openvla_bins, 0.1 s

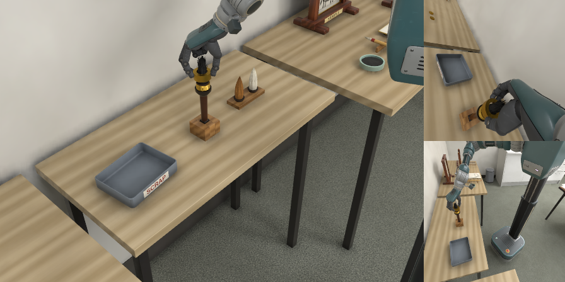R -25 -178 1277, 3 77 64, -100 -3 8, 39, tips 15 20 124, 24 73 125, 6 74 126, -10 43 56, -22 42 51. Base. Camera 892, -3 -76 -65

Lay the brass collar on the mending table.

128 126 126 128 128 128 64 128 128 128 128 128 128 128 128 128 128 128 128 128 128 128 128 128 128
